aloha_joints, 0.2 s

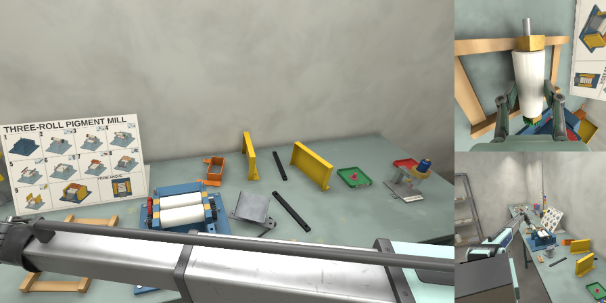R joints 23 83 252 256 -32 -79 -5, 908 -494 45, -12 -52 -85, -18 -83 53, 49. Torso joints 715. Base. Camera 577 -21 648, -18 -79 -58, -98 22 1
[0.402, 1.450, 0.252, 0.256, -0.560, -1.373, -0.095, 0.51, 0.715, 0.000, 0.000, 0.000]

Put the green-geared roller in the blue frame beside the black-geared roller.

[0.403, 1.481, 0.249, 0.253, -0.558, -1.398, -0.111, 0.41, 0.715, 0.000, 0.000, 0.000]
